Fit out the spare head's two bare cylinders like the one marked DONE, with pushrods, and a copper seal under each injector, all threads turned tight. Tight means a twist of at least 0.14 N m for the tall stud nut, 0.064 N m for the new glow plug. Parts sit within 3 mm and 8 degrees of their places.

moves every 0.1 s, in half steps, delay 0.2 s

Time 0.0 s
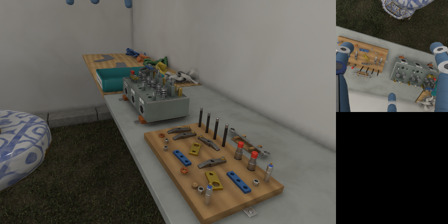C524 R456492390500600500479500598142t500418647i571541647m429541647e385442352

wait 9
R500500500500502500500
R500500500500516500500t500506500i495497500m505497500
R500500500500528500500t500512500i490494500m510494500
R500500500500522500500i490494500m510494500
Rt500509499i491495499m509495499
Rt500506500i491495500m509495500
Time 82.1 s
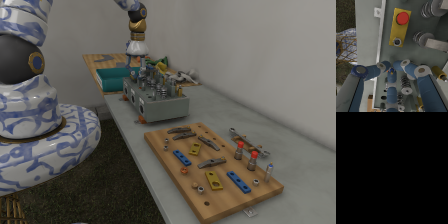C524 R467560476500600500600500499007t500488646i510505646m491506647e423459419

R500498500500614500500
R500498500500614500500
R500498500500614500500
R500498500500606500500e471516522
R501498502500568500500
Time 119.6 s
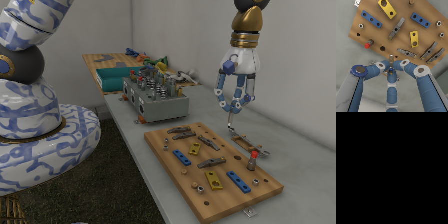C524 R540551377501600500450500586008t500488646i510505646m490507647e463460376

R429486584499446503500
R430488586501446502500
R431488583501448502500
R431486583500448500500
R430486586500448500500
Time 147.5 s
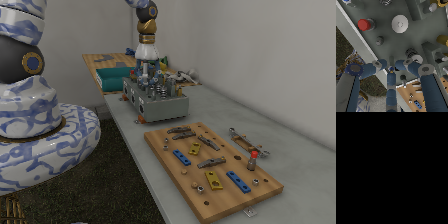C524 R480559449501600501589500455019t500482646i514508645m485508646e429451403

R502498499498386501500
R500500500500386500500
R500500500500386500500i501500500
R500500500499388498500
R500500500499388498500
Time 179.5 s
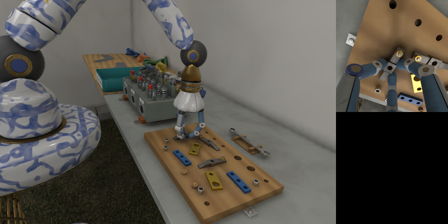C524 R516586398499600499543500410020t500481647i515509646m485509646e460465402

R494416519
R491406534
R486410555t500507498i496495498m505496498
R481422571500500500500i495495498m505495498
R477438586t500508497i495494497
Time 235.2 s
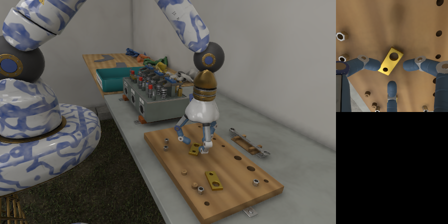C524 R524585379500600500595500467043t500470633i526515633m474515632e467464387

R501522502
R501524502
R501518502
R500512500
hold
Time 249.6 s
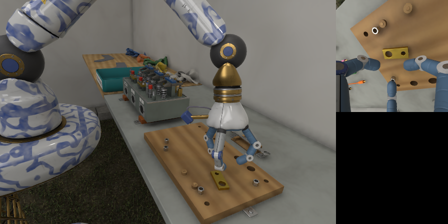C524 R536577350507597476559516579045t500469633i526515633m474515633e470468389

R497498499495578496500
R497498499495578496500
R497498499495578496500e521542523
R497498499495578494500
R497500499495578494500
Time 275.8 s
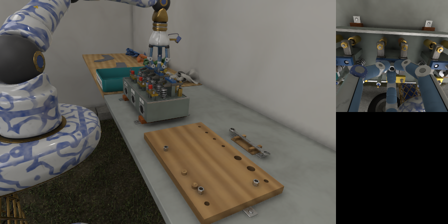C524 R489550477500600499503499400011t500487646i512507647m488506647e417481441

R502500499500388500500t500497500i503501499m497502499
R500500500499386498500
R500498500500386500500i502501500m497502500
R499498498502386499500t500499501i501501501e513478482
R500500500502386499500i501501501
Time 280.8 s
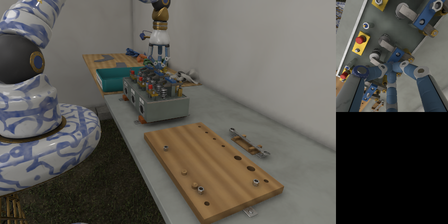C524 R489549477499600500593501537000t500493643i507505644m492504644e425469431

R500504500497614499500
R500504500497614499500e482524521
R500504500500614500500
R500504500500614500500e483526520
R500504500500614500500
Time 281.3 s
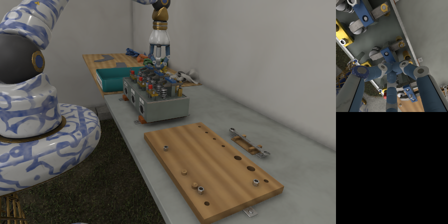C524 R490549477500600500579500439000t500493644i507504645m492504644e421475436

R498504501498614501500
R500504500498606501500e490528519
R501502502498566501500
R501502502500526500500
hold
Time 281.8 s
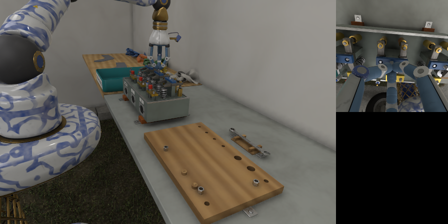C524 R489549477499600500494500400000t500493644i507504645m492504644e417481441

hold
R501502502500496500500i491494494
R500502500500490500500t500501499i495496496m506497496
R500502500500470500500t500495502i502501500m499501500
R501504502500444500500t500491503i507504502m494504502
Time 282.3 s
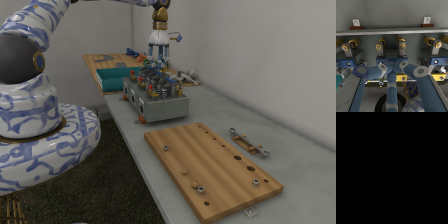C524 R489549477499600500490500401000t500493644i507504645m492504644e417482441

R501502502500416500500t500490503i508504502m493505502
R500502500500396500500t500491503m493505503e509482486
R499502498502388499500t500496501i504502501
R499500498502386499500t500499500m498501501
R500498500500386500500t500501500e515478481
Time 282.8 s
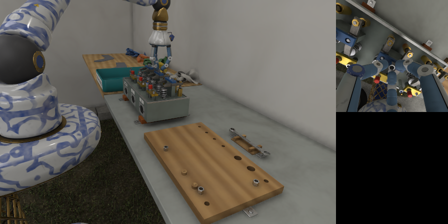C524 R489550477499600500554500416018t500482647i514508646m486508646e419478439

R502498499500386500500m500499500
R500500500500386500500t500501500
R499500498500386500500m501500500e516482483
R500500500500386500500
R500500500501388502500
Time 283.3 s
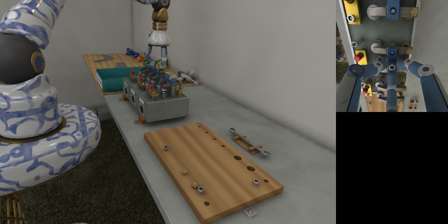C524 R489549477500600500600500504019t500483647i515509646m485508647e422472433

R500498500501388502500e518484482
R502498499502386499500
R500500500502386499500
R500500500500386500500e516488483
R499500498500386500500
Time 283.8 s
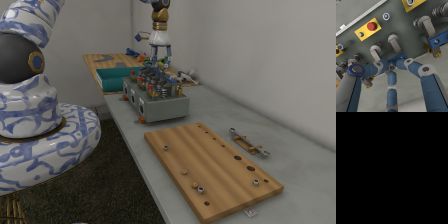C524 R489549477500600500547500588018t500483647i515509646m486509647e427467428

R500500500500386500500
R500498500500388500500
R500498500500388500500e515494485
R500500500500386500500
R500500500500386500500
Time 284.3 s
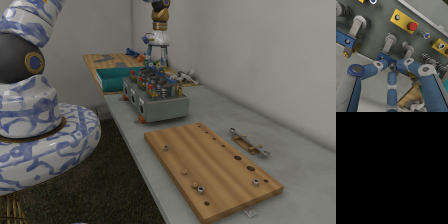C524 R490549477500600500448500586018t500483647i515509646m486509647e432464423

R500498500502386499500
R499498498502386499500e515494485
R499500498500386500500
R500500500500394500500
R500500500500434500500
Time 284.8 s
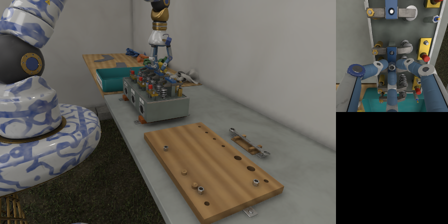C524 R489549477500600500400500498018t500483647i515509646m486509647e437463419

R499500498500476500500
R500500500500496500500
hold
Rt500503500i498499500m503498500
Rt500505500i496498500m505497500
R500500500500502500500t500505500
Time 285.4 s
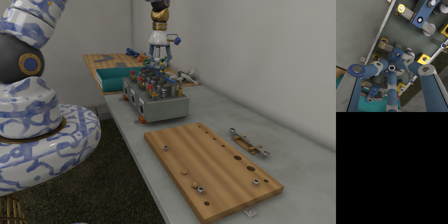C524 R490549477500600500409500459018t500483647i515509646m486509647e439462417

R500500500500504500500t500505500i496498500m505497500
R499500498500510500500t500501499i496497500m501499499
R499500498500528500500t500500499i496497500
R500500500500552500500t500505498i497498498m506496497
R500500500500580500500t500510496i493497495m511493494e485504515
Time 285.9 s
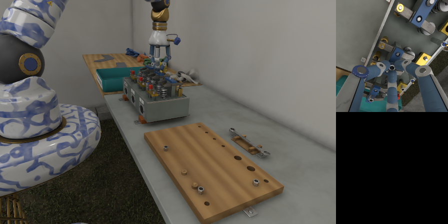C524 R490549477500600500407500462010t500487648i511507647m489507648e439462417

R500500500500602500500t500511496i490496494m513492493
R500500500500612500500t500511495i489495493m514491492
R499502498499612503500t500506497i496499498m507494496e482508518
R502506499499614503500i496497498m507496497
R502506499498614501500t500503498i495497497m508495496
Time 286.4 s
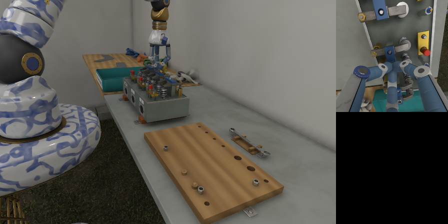C524 R489549477500600501406500535000t500493645i508504645m493504646e435463420

R501506497498614501500t500504498i494496496m509495495
R501506497498614501500t500505497i492496495m510494494e479512520
R499506498498614501500t500506497i491495495m511494493
R499506498498614501500t500507496i490494494m512493492
R499504498498614501500
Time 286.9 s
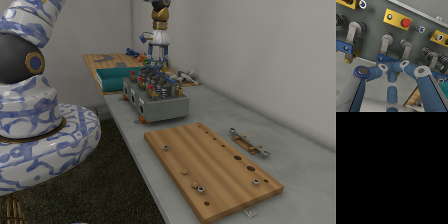C524 R490549477499600501483499599000t500493645i508505645m493504646e431465425

R499504498498614501500e478516523
R499504498498612501500
R499504498498614501500
R499504498500614500500
R499504498500614500500m512493493e478522523
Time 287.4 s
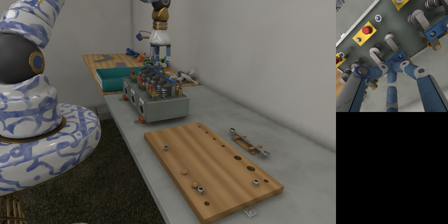C524 R490549477500600500576500565000t500493644i507505645m493504645e426469430

R498504501498614501500
R498504501498614501500
R500504500498612501500
R500504500498612501500e484526522
R498504501500614500500
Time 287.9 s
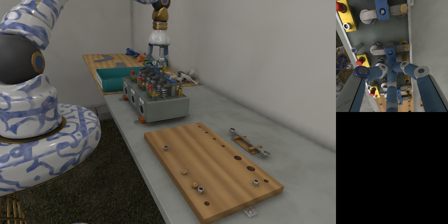C524 R489549477499600500594501467000t500493644i507505645m493504645e421474435

R499504503500614500500
R501504502498614501500e489530522
R501504502498606501500
R501504502500568500500
R501504502500526500500
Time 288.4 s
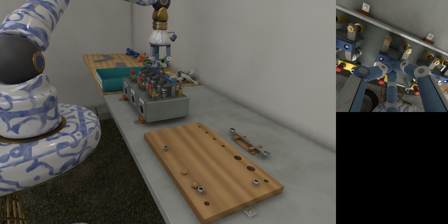C524 R489549477499600500520500402000t500493645i507505645m493504645e418480440

hold
hold
R500500500500500500500
hold
hold
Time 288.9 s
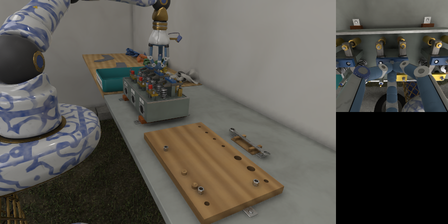C524 R489549477499600500489500401000t500493644i507505645m493504646e417482441

hold
R501502502500496500500
R501504502500490500500t500504498i493496496m508495495
R501504502500470500500t500497500i500499499m500500498
R501504502502444499500t500491502i506503502m493504501
R501504502502416499500t500490502i508504502m492505501
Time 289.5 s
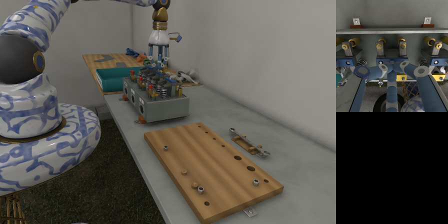C524 R489549477499600500492500400000t500493644i507505645m493504646e417481441

R500504500500396500500t500490503i509504503e509482486
R502502499500388500500t500496501i507503502m495503501
R502500499502386499500i502501501m498501501
R499498498502386499500e513478482
R499498498500386500500i499499500
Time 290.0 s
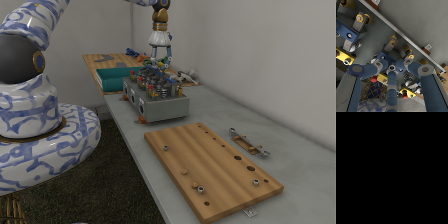C524 R489550477499600500563500423019t500482647i515509647m486508646e419477438

R500500500500388500500m501500500
R502500499500388500500
R500498500500386500500e514482484
R500498500500386500500
R500500500500386500500
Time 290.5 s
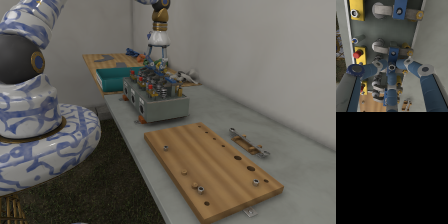C524 R490550477500600500599500515019t500482647i515509647m485509647e424471432

R499500498503386501500e517486480
R499500498501386502500
R498500501500388500500
R502500499500388500500
R500498500502386499500
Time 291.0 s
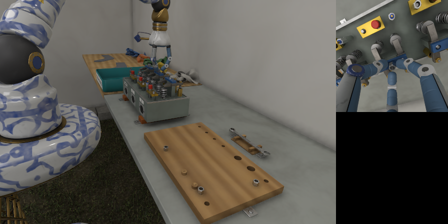C524 R489550477499600500537500593019t500482647i515508647m485509647e428467428

R500498500502386499500e515490485
R499500498500386500500
R500502500500386500500
R502500499500386500500
R500498500500386500500e515494485
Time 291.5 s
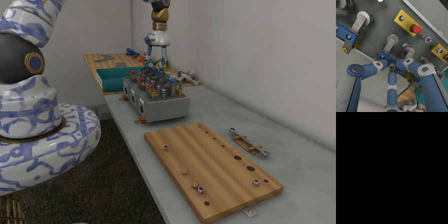C524 R489550477500600500439500579019t500482647i515508647m485509647e433464423

R498498501500386500500
R500500500502388499500
R501500497502394499500
R499500498500432500500
hold
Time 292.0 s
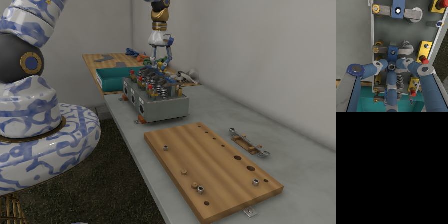C524 R490550477500600500401500488019t500482647i515508647m485509647e438462419

R500500500500496500500
hold
hold
R500498500500502500500t500503500i497498500m503498500
R500498500500504500500t500505500i495497500m505497500
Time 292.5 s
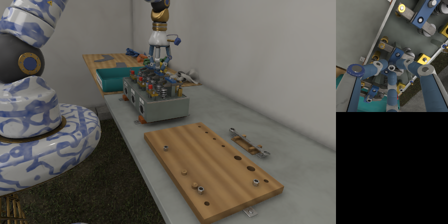C524 R490550477500600500409500458019t500482647i515508647m485509647e439462417

R500500500500504500500t500505500i495497500
R500500500500508500500t500505500i494497500m505497500
R500500500500528500500t500501499i494497499m501499499e490502507
R500500500500552500500t500503498i496498497m504497497
R500502500500580500500t500507496i491495494m510493494
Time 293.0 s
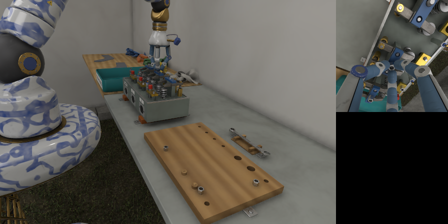C524 R490549477500600500408500462010t500487647i511506648m489507648e439462417

R500502500500600500500t500511495i487493491m514491492
R500500500500610500500t500511495i485493491m514491491e480506517
R500502500498614501500t500505498i491496496m508494495
R502504499498616501500i494497497
R502504499500614500500t500502499m507496496
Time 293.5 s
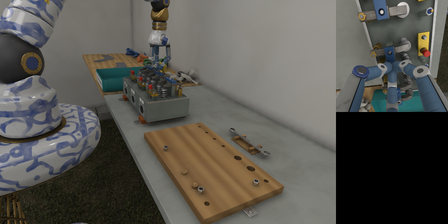C524 R489549477500600501406500534000t500493644i507504645m492505645e435463420

R502504499500614500500t500503499i493496496m508496496e481510519
R502504499498614501500t500504498i492495495m509495495
R501504497498614501500i491494494m510494494
R501504497500614500500t500505497i490494493m511494493e481512519
R501504497500614500500i489494493
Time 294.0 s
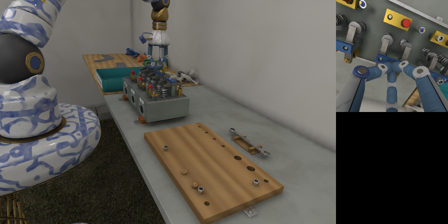C524 R489549477500600500482500598000t500493644i507504645m492504645e431465425

R501504497498614501500
R501504497498614501500e481518524
R499504498498614501500
R499504498500614500500
R499504498500614500500e482522521
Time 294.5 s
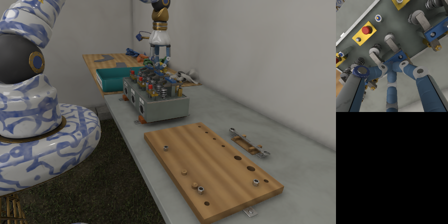C524 R490549477500600500576500565000t500493644i507504645m493504645e426468430

R499504498498614501500m511494493
R499504498498614501500
R499504498498614501500e482522523
R498504501500614500500
R498504501500612500500
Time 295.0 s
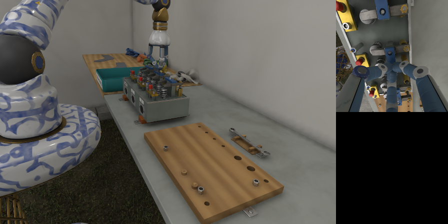C524 R490549477500600500595500468000t500493644i507504645m493504645e421473435

R498504501498614501500e486528521
R498504501498614501500
R499504503498606501500
R501504502500568500500
R501504502500526500500
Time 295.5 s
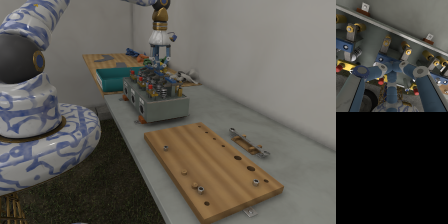C524 R489549477500600500521500402000t500493644i507504645m493504645e418479440

hold
hold
R500500500500500500500
hold
hold
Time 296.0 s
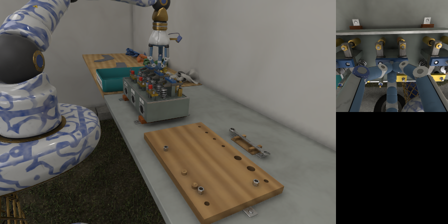C524 R489549477499600500490500401000t500493644i507504645m493504645e417481441

hold
R501502502500496500500
R501504502500490500500t500503498i492495495m508496495
R501504502500470500500t500497501i500500499m501500499
R501504502500444500500t500491502i507504501m494504501
R501504502501416502500t500490503i508505502m492505502
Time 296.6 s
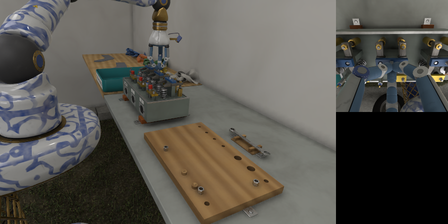C524 R489549477500600500493500400000t500493644i507504645m493504645e417481441

R500504500501396502500t500490503i509505502m492505502e510480486
R500502500502388499500t500496501m493504502
R498498501502386499500t500499500i502501500m498501500
R499498498502386499500t500501500e515478481
R501500497500386500500i499499500m502499500
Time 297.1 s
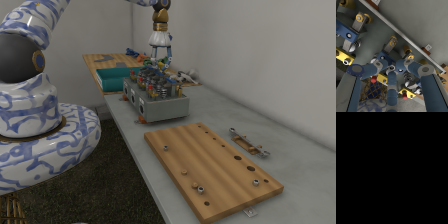C524 R489550477499600500564500423020t500482647i515509646m485509647e420476437

R500500500500386500500
R500498500500386500500e518482482
R500498500502386499500
R500500500502386499500
R502500499500388500500e519486484
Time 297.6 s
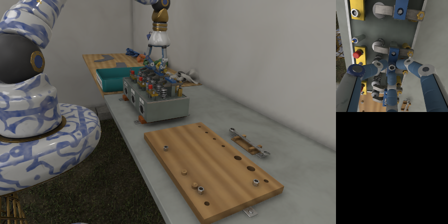C524 R489550477500600500599500516018t500483647i515509646m485508647e424471432

R500500500500388500500
R500500500500386500500
R499498498500386500500e518490482
R499498498500386500500
R500500500500386500500
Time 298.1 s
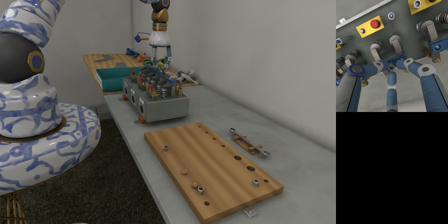C524 R489550477500600500536500593018t500483647i515509646m485508647e429466427

R502500499500388500500
R502500499500388500500e516492487
R499500498500386500500
R500500500500386500500
R500498500500386500500
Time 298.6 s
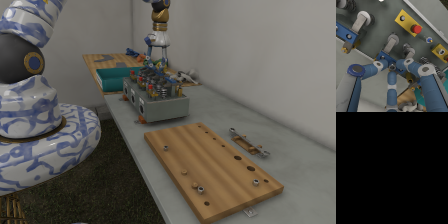C524 R490550477500600500438500579018t500483647i515509646m485508647e434464422

R500498500500388500500e515494485
R499500498503386501500
R499500498501394502500
R500500500500432500500
hold
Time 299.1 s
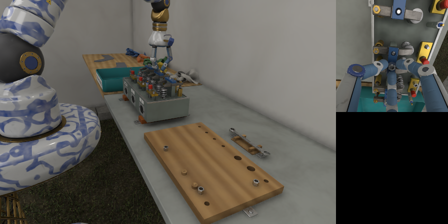C524 R490550477500600500401500487018t500483647i515509646m485508647e438462418

hold
hold
Rt500503500i498499500m503498500
R500498500500502500500t500505500i496498500m505497500
R500498500500504500500t500505500
R500500500500508500500t500505500i496498500m505497500
